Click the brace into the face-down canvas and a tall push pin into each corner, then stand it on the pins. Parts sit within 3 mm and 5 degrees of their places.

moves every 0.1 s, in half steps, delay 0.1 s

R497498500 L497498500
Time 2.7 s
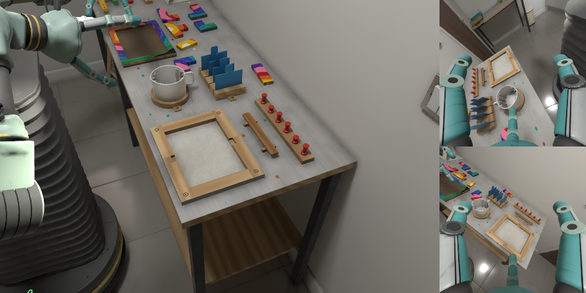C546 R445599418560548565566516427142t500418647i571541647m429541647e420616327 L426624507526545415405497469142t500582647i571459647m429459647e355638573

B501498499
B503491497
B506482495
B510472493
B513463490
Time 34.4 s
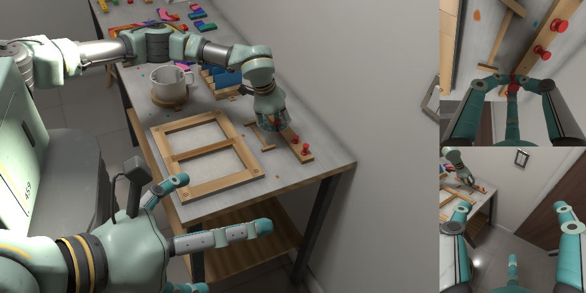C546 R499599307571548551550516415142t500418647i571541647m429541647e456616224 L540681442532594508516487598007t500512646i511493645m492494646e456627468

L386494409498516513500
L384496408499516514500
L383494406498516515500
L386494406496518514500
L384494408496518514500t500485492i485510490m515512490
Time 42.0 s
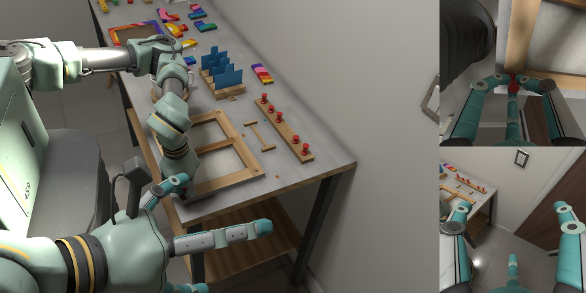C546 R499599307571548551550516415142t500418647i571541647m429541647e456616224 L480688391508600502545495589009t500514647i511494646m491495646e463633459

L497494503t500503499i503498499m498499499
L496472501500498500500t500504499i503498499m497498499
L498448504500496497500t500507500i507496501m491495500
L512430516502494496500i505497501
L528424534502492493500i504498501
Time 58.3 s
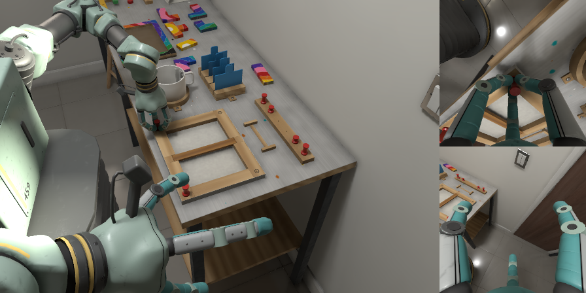C546 R499599307571548551550516415142t500418647i571541647m429541647e456616224 L454689452503600504478497598007t500513646i507496646m488493646e401622498

L499532501t500487493i485508490m517509490
L499532501499500501500t500486493i483510489m518510489
Li483509489
hold
L499526501
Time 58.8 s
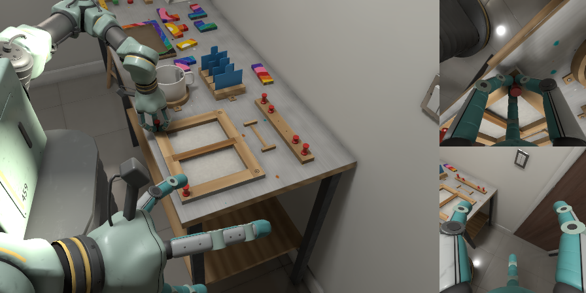C546 R499599307571548552550516415142t500418647i571541647m429541647e456616224 L454690452504600504478497597007t500513646i507497645m488493646e401622498

L499512501
L499498501
L499488501
L499480501
L497478500
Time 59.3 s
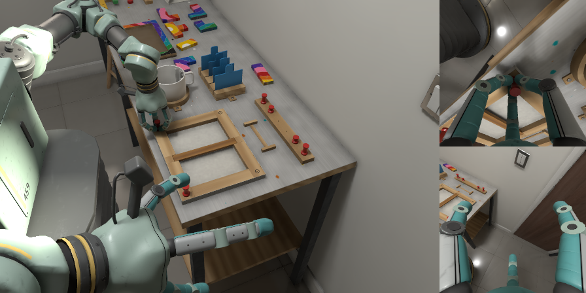C546 R500599308571548551550516415142t500418647i571541647m429541647e457616224 L454689452503600503478497598007t500512646i507496646m488492646e402622498

Lt500491495i488508492m513509492
Lt500491496
hold
hold
hold
hold
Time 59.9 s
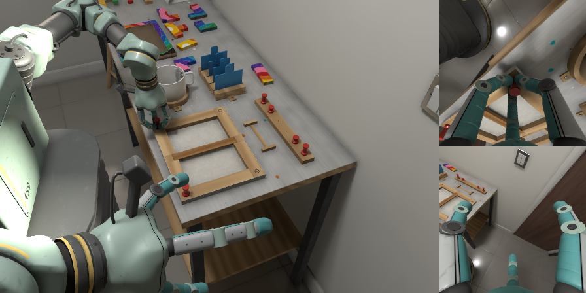C546 R499599307571548551550516415142t500418647i571541647m429541647e456616224 L454687452503600504478497598007t500512646i507496646m488492646e401621498

hold
hold
L499502499
L499508499t500493496i491506494m510507494
L499512499t500498499i497502498m503502498
Lt500501500i501500500m499500500
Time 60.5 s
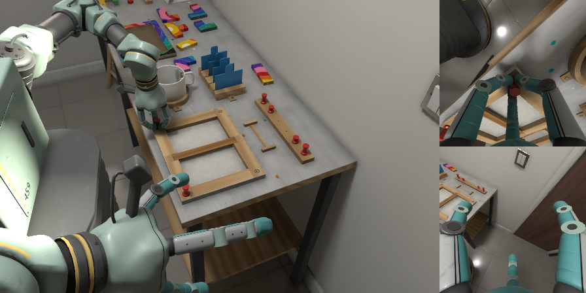C546 R499599308571548551550516415142t500418647i571541647m429541647e456616224 L454688452503600503478497598008t500513646i507496646m488492646e401622498

Lt500502500i502499500m498499500
L499494499t500503500i503498500m497498500
L497472500t500504500i504498500m496498500
L501448499500502497500t500508500i510494501m494497500
L519430497500504494500t500506500
